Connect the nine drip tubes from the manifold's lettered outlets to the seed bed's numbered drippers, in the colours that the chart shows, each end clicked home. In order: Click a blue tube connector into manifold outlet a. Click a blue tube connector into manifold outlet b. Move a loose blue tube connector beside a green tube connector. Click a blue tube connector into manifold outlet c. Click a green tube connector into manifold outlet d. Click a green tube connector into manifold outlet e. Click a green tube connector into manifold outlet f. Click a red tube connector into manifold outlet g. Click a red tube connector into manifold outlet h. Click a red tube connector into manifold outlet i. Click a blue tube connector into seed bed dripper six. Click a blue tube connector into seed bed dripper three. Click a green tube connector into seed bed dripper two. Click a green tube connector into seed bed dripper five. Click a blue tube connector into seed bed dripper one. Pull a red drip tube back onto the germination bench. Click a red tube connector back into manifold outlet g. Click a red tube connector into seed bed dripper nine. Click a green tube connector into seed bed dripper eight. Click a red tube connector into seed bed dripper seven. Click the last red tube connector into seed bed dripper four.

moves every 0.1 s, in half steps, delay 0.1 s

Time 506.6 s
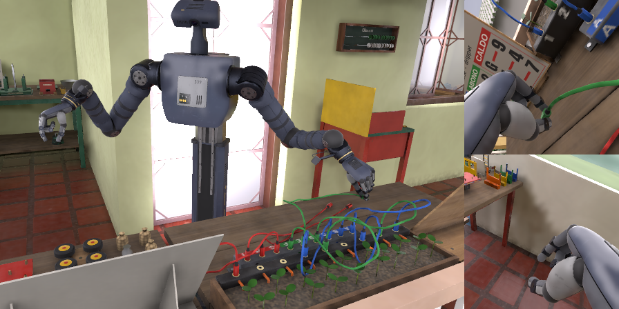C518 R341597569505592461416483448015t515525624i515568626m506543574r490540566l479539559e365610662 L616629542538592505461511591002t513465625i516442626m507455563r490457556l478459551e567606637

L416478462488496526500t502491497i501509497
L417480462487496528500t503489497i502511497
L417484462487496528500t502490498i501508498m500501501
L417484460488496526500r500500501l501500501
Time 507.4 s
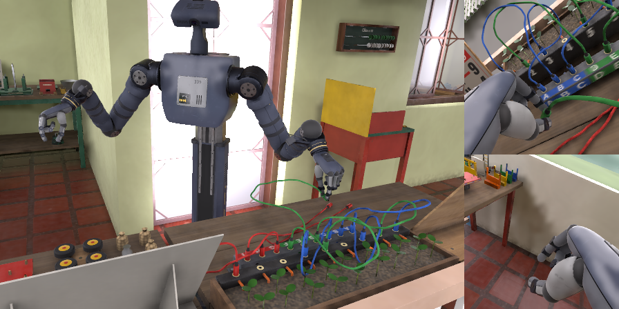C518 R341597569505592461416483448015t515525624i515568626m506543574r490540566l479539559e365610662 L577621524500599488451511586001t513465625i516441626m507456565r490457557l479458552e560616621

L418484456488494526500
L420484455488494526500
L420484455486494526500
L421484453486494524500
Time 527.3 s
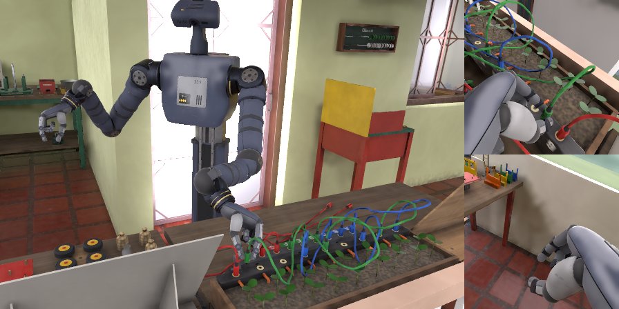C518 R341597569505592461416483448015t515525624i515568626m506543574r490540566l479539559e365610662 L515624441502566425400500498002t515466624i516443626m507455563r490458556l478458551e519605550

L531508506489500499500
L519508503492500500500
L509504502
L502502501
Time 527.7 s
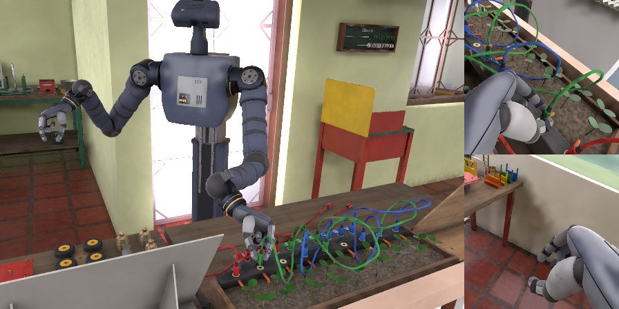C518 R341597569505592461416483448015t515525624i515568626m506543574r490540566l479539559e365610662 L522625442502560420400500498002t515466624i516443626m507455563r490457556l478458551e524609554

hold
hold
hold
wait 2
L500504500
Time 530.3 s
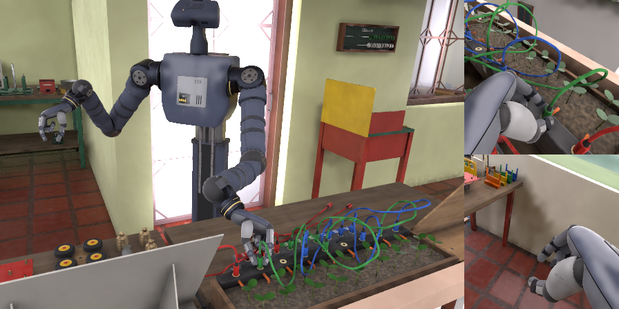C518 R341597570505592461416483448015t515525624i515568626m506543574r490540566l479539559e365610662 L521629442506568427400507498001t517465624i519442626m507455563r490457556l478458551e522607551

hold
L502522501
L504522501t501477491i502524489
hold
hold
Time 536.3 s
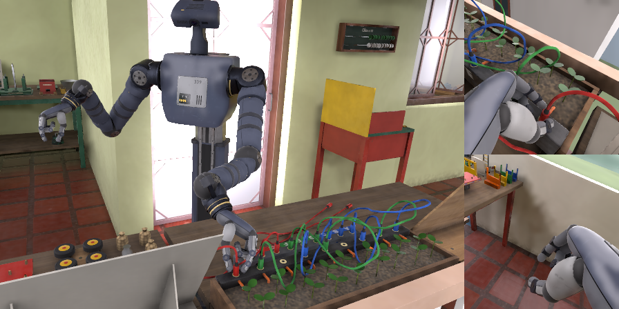C518 R341597569505592461416483448015t515525624i515568626m506543574r490540566l479539559e365610662 L507627434489571430401500515006t515467625i515436625m506456574r490460566l479461560e516602546

Lt500499499i500505500
Lt500500499i500505500
Lt500497499i500501500
Lt501491498i501505498m500500499r500500499l500500499
Lt501486496i502509496m500500497r500500497l500500497
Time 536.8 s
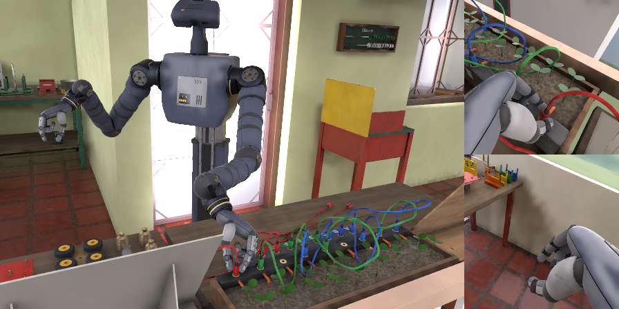C518 R341597569505592461416483448015t515525624i515568626m506543574r490540566l479539559e365610662 L507627434489571430401500515003t515466624i516440626m506456574r490460566l479461560e516602546

Lt501484495i502512495
Lt501486496i502512496m500500497r500500497l501500497
Lm500500497r500500497l501499498
Lm500500497r500500497l501500498
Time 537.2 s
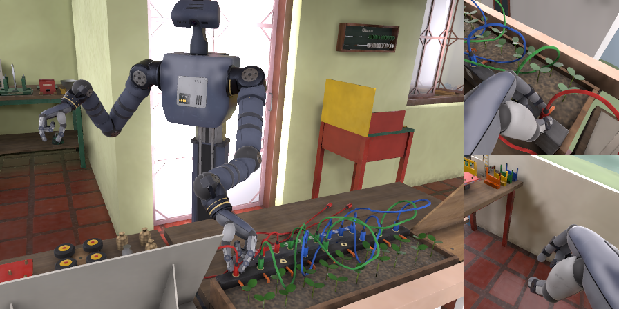C518 R341597569505592461416483448015t515525624i515568626m506543574r490540566l479539559e365610662 L507627434489571430401500515001t515464624i516441625m506456571r490460563l479461556e516602546

Lm500500497r500500497l500500498
hold
Lt501484494i502515494m500500497r500500497l500500498
L502502501499500498500t503476490i504522490m500500497r500499498l500499498
L502504501498500494500t503473489i504524489m500500497
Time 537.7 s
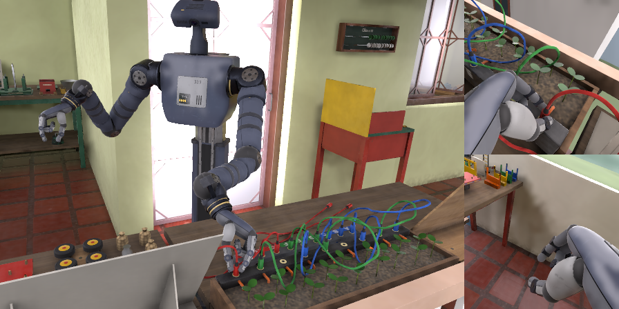C518 R341597569505592461416483448015t515525624i515568626m506543574r490540566l479539559e365610662 L507627434489571430401500515001t515464624i516441625m506456567r491460559l479460553e516602546

L503508503500500494500m500500497r499499499l500499499
L501512504500500494500m500499498r499499499l500499499
L502516501500500494500i503524489
L502520501500500494500
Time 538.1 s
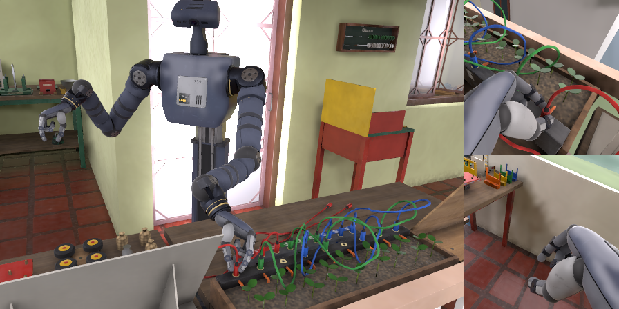C518 R341597570505592461416483448015t515525624i515568626m506543574r490540566l479539559e365610662 L507628434492570429401505515000t518463624i518441625m507455563r490459557l478459552e516602546

Lr500499499l500500499
hold
L502520501504498499500
hold
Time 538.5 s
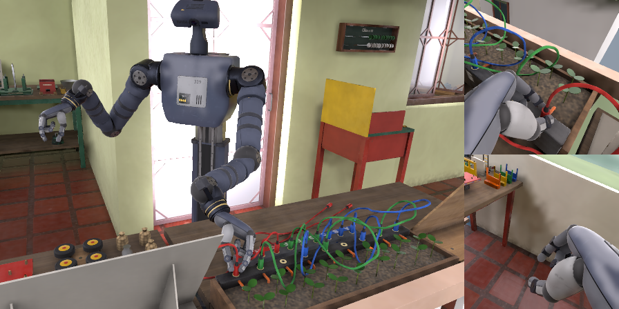C518 R341597570505592461416483448015t515525624i515568626m506543574r490540566l479539559e365610662 L507628434494570428401507516000t518463624i516441625m507455563r490458556l478459551e516602546

Lt499474489r500499499
Lt499472487i505527487
L502522501t499470486i505528486
L502524501504500499500
L502526501503500497500i505529486
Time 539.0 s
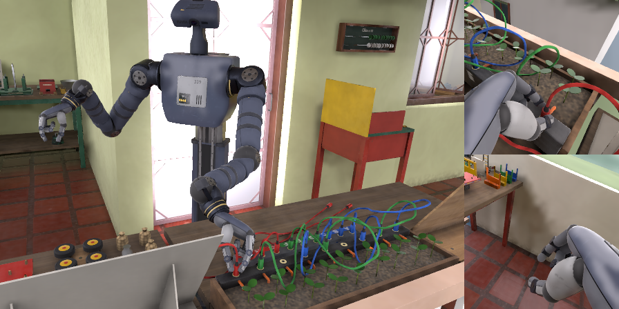C518 R341597570505592461416483448015t515525624i515568626m506543574r490540566l479539559e365610662 L506628434494570428401508515000t518463624i517441625m507455563r490457556l478459551e516602546

L502528501503498495500
hold
Lt501470485
hold
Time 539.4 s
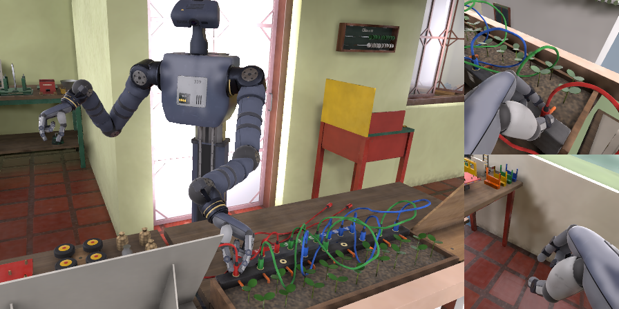C518 R341597570505592461416483448015t515525624i515568626m506543574r490540566l479539559e365610662 L506628434496569428402510515000t518462624i516441625m507455563r490457556l478459551e515602546

L504528501504500501500
hold
hold
L504518501505498505500
L504510501506500509500t499478490i504523490
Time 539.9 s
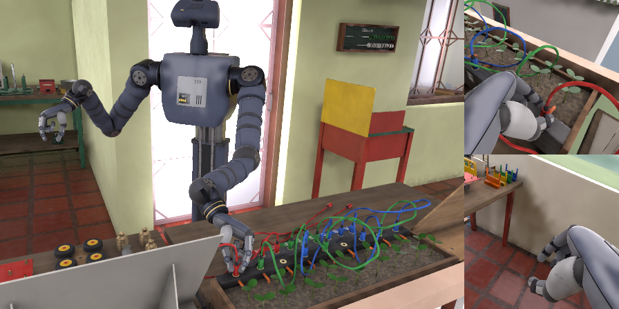C518 R341597570505592461416483448015t515525624i515568626m506543574r490540566l479539559e365610662 L506628434496569428402510515000t519462624i516440625m507455563r490457556l478459551e515602546

L504504499506500509500t500492498i501508498
L504500499504498507500t500501500i499499500e507496496
Lt500501500i498498500
L502502499501500502500t500502499i499497499
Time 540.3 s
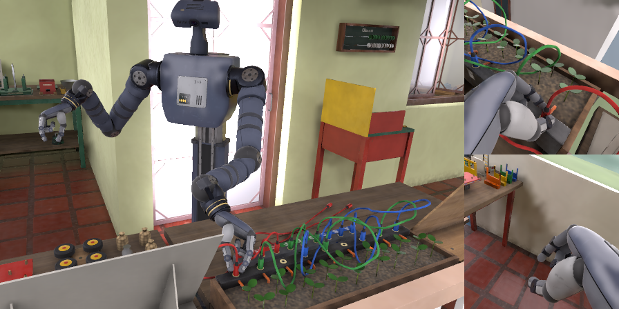C518 R341597570505592461416483448015t515525624i515568626m506543574r490540566l479539559e365610662 L507628434492571430401504515003t519465624i516439626m507455563r490457556l478459551e516602546

L502500499t500502499i499496499
Lt498508500i499493500m500500503r500501502l500501501
Lt496509500i499495501m500501506r500502506l501502505
Lm500501504r500501504l500501504
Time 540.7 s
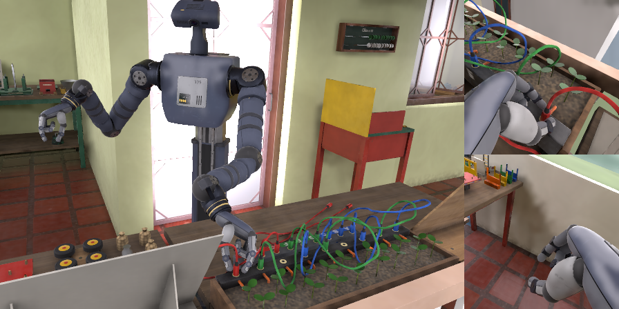C518 R341597569505592461416483448015t515525624i515568626m506543574r490540566l479539559e365610662 L507628434492571430401503515011t518470624i515434625m507455565r490458557l478459551e517602546

Lt498502500m500501506r500501507l500500504
Lm500501505l500501504
Lm500500505r500501505l501501504
Lr500500502
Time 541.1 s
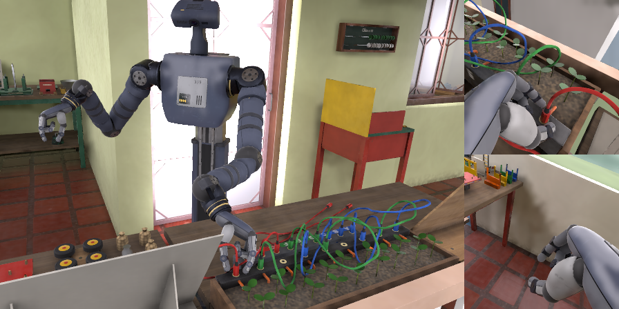C518 R341597569505592461416483448015t515525624i515568626m506543574r490540566l479539559e365610662 L507628434492571430401503515015t515474624i515432626m507457572r490460564l478461557e517602546

hold
Ll500500501
L501498502
L502486506
L503470512502500499500
L508448521505502497500
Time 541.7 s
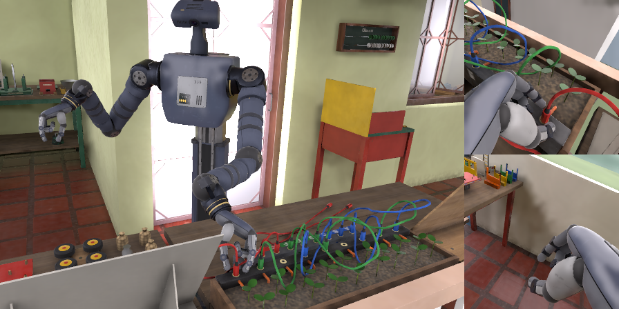C518 R341597569505592461416483448015t515525624i515568626m506543574r490540566l479539559e365610662 L507627435492571430401503515015t515474624i515432626m507456574r490460566l479461560e517602546

L515432531513504493500
L524426545518504491500
L532428558522506490500
L541434568524506488500e545500505
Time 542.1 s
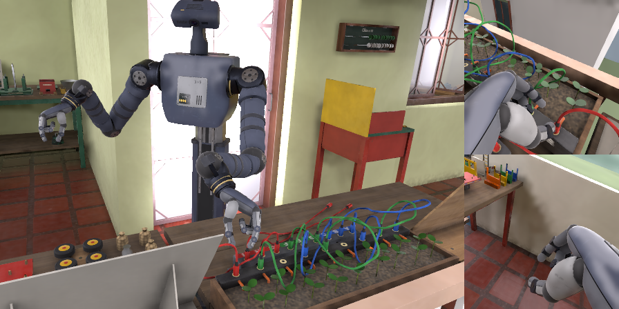C518 R341597569505592461416483448015t515525624i515568626m506543574r490540566l479539559e365610662 L510613442494577436402506518015t515474624i515432626m507456574r490460566l479461560e521603547

L546442573524506488500e549498506
L551454575524506488500e550500508
L553462577524506488500e551500511
L554468581526506489500e553500513
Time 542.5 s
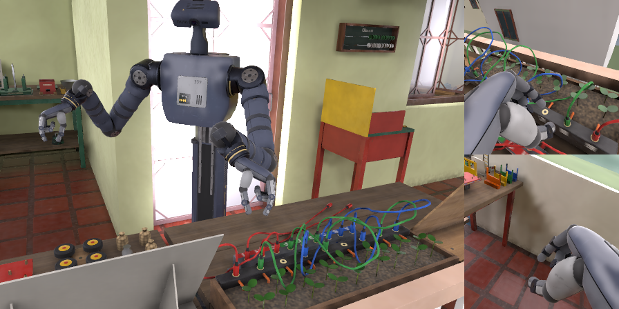C518 R341597569505592461416483448015t515525624i515568626m506543574r490540566l479539559e365610662 L520601458498587450404512524015t515474624i515432626m507456574r490460566l479461560e531603549

L554472581526506489500e526512520
L556480580524506488500e466538534
L559486582524506488500e428548540
L559494584526506487500e431542537
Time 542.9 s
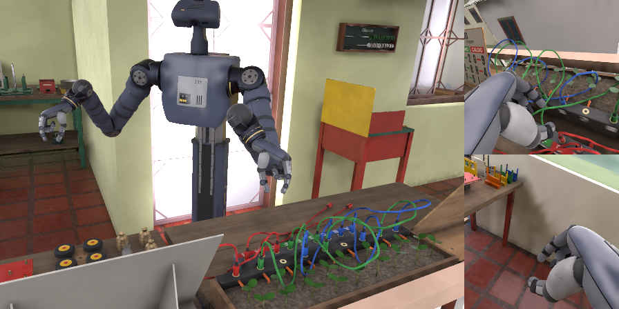C518 R341597569505592461416483448015t515525624i515568626m506543574r490540566l479539559e365610662 L533595476504594466406515531015t515474624i515432626m507456574r490460566l479461560e535607554

L559498584526504487500e449530532
L561502583525504485500e465524530
L563506583525506485500e480522532
L563510583526506487500e492522533
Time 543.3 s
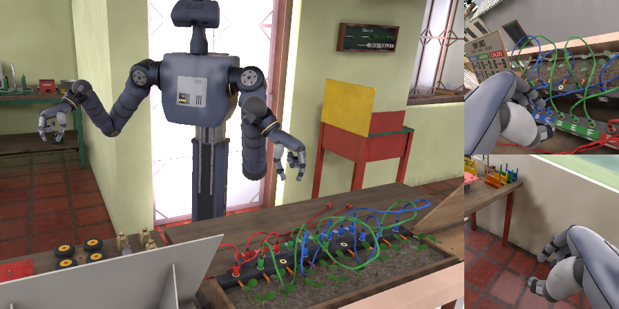C518 R341597569505592461416483448015t515525624i515568626m506543574r490540566l479539559e365610662 L546594495511598483409517538015t515474624i515432626m507456574r490460566l479461560e523615561

L561512583526504487500e505520536
L559518582524504488500e518522543
L560522579524506488500e526522551
L560524579526506487500e536522559
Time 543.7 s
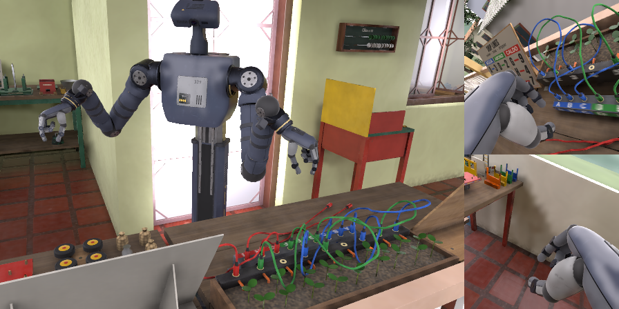C518 R341597569505592461416483448015t515525624i515568626m506543574r490540566l479539559e365610662 L560596514520598499413518545015t515474624i515432626m507456574r490460566l479461560e524619570

L560528577524506488500e541522568
L557534576524506488500e539522579
L555540574524506488500
L554546572524506488500
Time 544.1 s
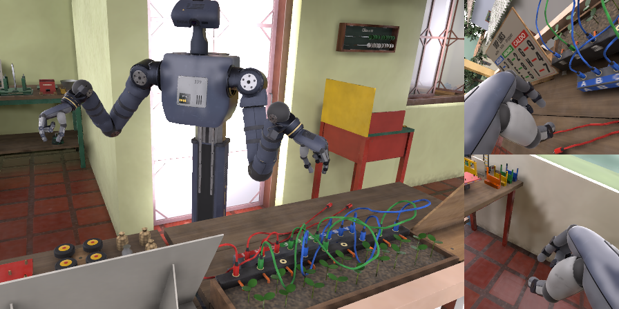C518 R341597569505592461416483448015t515525624i515568626m506543574r490540566l479539559e365610662 L573603532529594516417517553015t515474624i515432626m507456574r490460566l479461560e532624585

L554552571524506488500
L551558567524506488500
L547566562522506488500
L539578554522506488500e499492604
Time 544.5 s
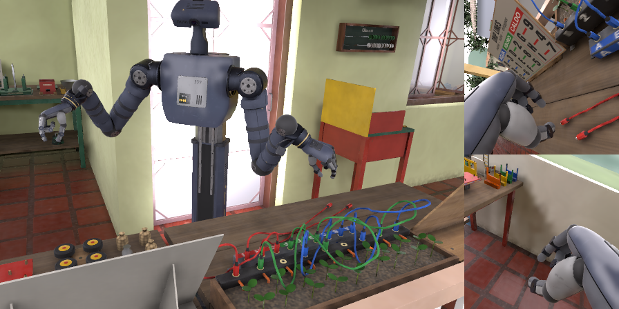C518 R341597569505592461416483448015t515525624i515568626m506543574r490540566l479539559e365610662 L586614548539587530421514560015t515474624i515432626m507456574r490460566l479461560e536626607

L533584545524506488500e516482599
L522578529524506488500e540472580
L515568517522506488500e554470554
L506552507518504489500e553476529
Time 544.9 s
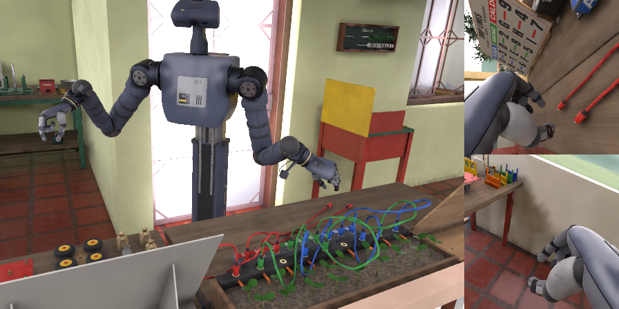C518 R341597570505592461416483448015t515525624i515568626m506543574r490540566l479539559e365610662 L593631558548576543425510566015t515474624i515432626m507456574r490460566l479461560e540623628

L501536502514504492500e545482513
L500518500e526488504
hold
hold
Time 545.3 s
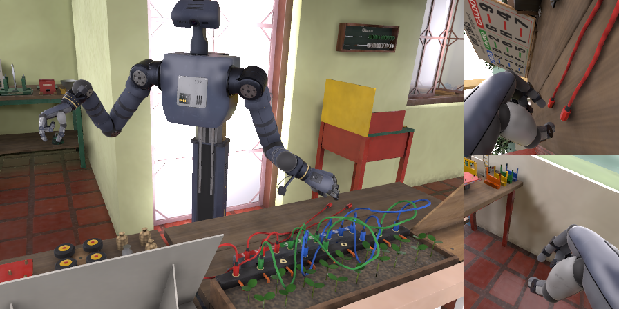C518 R341597569505592461416483448015t515525624i515568626m506543574r490540566l479539559e365610662 L594639560554568549428508569015t515474624i515432626m507456574r490460566l479461560e549618632

hold
L498520501500492500500
L499540502500486500500
L501540502
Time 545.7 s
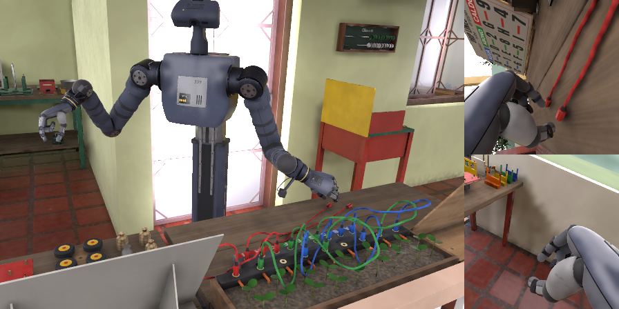C518 R341597570505592461416483448015t515525624i515568626m506543574r490540566l479539559e365610662 L594642560552568551425508566015t515474624i515432626m507456574r490460566l479461560e548619631

L500530500500498500500
L500524500e506498500
L500520500e515494502
Le509496504
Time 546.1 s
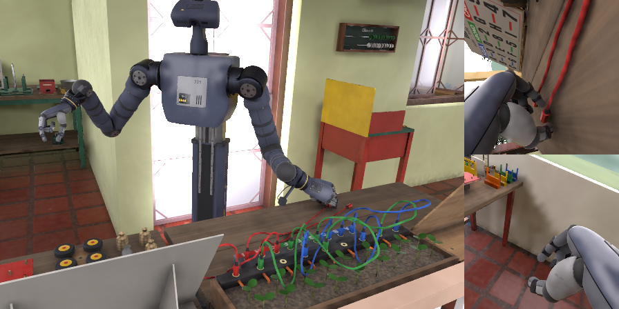C518 R341597570505592461416483448015t515525624i515568626m506543574r490540566l479539559e365610662 L594648560551568553423508564014t511474624i515432626m507456574r490460566l479461560e546620630

L503512503t505497501i501506500
Lt505497501i501506500
Lt505496501i501507500
Lt505495500i501509499
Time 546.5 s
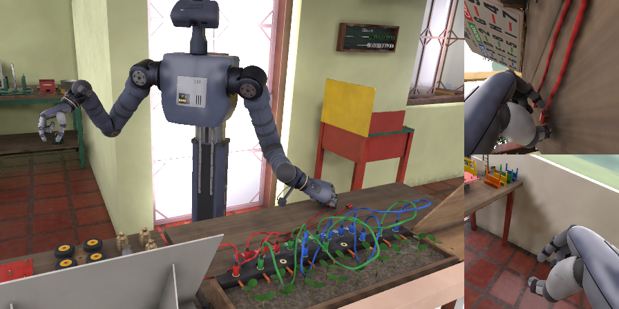C518 R341597570505592461416483448015t515525624i515568626m506543574r490540566l479539559e365610662 L594648559551568552423508564013t510473624i515433626m507456574r490460566l479461560e548620630

Lt505494500i501510499
Lt505493500i502511499
Li502511499
Lt505494500i502512499
Lt504494500i502513498
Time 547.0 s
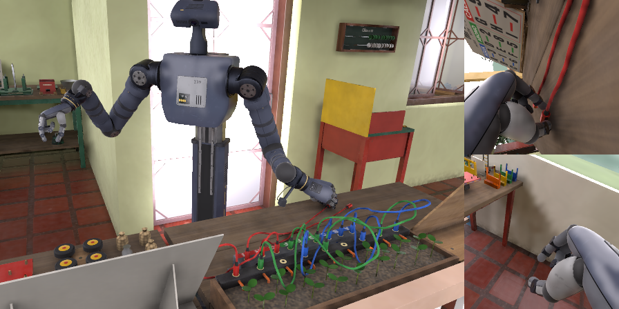C518 R341597570505592461416483448015t515525624i515568626m506543574r490540566l479539559e365610662 L594648559552568552424509564007t511468625i515436627m507456574r490460566l479461560e548620630

Lt504494500
Lt504494500
Lt504495499i502513497
Lt505490497i503518495m500500498r500500498l500500498
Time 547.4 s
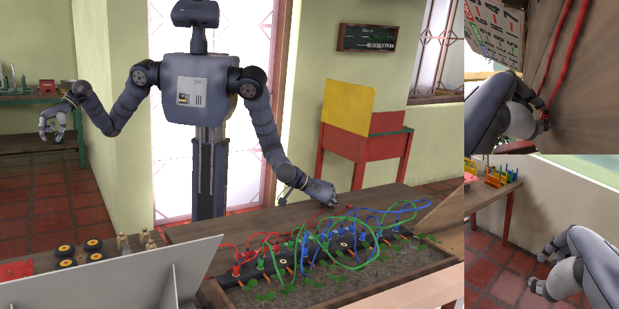C518 R341597570505592461416483448015t515525624i515568626m506543574r490540566l479539559e365610662 L594648559552568552424509564002t511465625i515440628m507456574r490460566l479461560e548620630

Lt505486495i504523493m500500497r500500497l501500497
Lm500500497
Lt505485495m500500497r500500497l501499497
Li504522493m500500497r500500497
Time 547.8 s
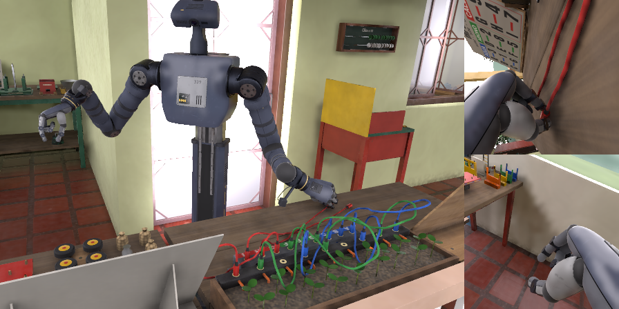C518 R341597570505592461416483448015t515525624i515568626m506543574r490540566l479539559e365610662 L594648559552568552424509564001t511465624i516442627m507456571r490460563l479461557e548619630

hold
Lm500500497r500500497l500500498
hold
Lm500500497r500499497l500500498
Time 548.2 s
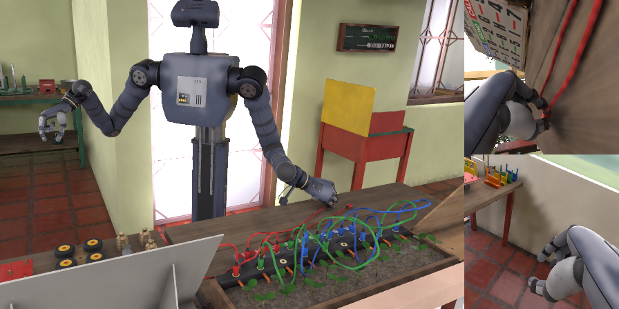C518 R341597570505592461416483448015t515525624i515568626m506543574r490540566l479539559e365610662 L595646560553567552423511563000t512464624i521443627m507456568r490460560l479460555e548619630

hold
Lm500500497l500499498
Lm500499498r499499498
hold
